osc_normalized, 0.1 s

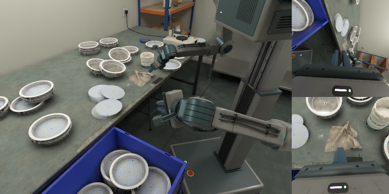R 378 -394 844, 46 -44 -77, -69 -72 0, 0. L 462 172 1003, 24 -83 -51, 10 -50 86, 12. Camera 607 657 1412, -15 -79 -59, -98 19 -1

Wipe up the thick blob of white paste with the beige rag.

[0.035, -0.063, -0.030, 0.020, 0.045, 0.092, 0.49, 0.000, 0.000, 0.000, 0.000, 0.000, 0.000, 0.77]
